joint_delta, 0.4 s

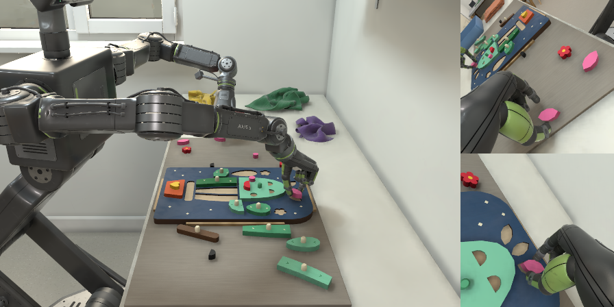R joints 97 2 -118 58 101 -35 17, 620 68 852, -1 -1 -100, 76 64 -1, 9, tips 15 30 124, 15 62 126, 7 45 62, -10 43 56, -22 42 51. L joints 87 92 -98 96 127 -76 -90, 330 435 856, 0 -1 -100, -8 100 -1, 23, tips 15 -20 124, 15 -73 125, 6 -43 74, -10 -40 66, -21 -39 60. Torso joints 356. Base. Camera 646 -957 1433, -18 89 -43, 98 20 1

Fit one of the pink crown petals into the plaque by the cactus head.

R491495496493493503504491t501508497i501492497m500500500r500500500l501499501 L475495482495506540481493t500495500i500505500m500500499r500500500l500500499 B500500500
